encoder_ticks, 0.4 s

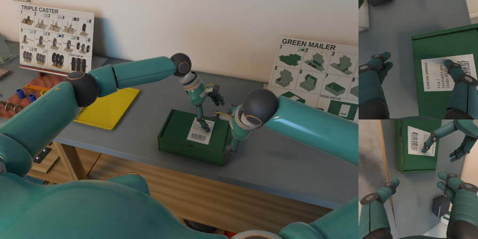R joints 83 76 -57 132 73 -76 72, 454 -172 1036, 49 17 -85, 86 7 51, 79, tips 0 -49 146, 12 48 147, -12 48 147. L joints 95 25 -69 58 101 -61 35, 591 -102 965, 10 -53 -84, -96 16 -22, 110, tips 0 64 146, 12 -64 146, -12 -63 147. Torso joints 472. Base. Camera -73 -149 1551, 71 19 -68, 27 -96 2
2992,2915,1404,3551,2882,1181,2862,79,0,-49,146,12,48,147,-12,48,147,3128,2330,1257,2711,3198,1350,2446,110,0,64,146,12,-64,146,-12,-63,147,472,0,0,2048

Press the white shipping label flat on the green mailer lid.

2995,2915,1406,3553,2883,1178,2865,80,0,-49,146,12,48,147,-12,48,147,3155,2369,1254,2748,3223,1344,2458,109,0,63,146,12,-64,146,-12,-63,146,472,0,0,2048
